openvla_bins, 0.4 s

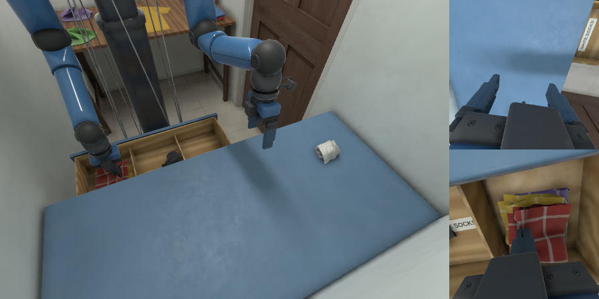R -429 85 867, -2 61 79, -91 31 -27, 2. L 104 -46 648, 3 71 71, -34 -66 67, 87. Base. Camera 1444, 2 -61 -79

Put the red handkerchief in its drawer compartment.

131 124 127 129 128 128 0 128 128 128 128 128 128 236 128 128 128
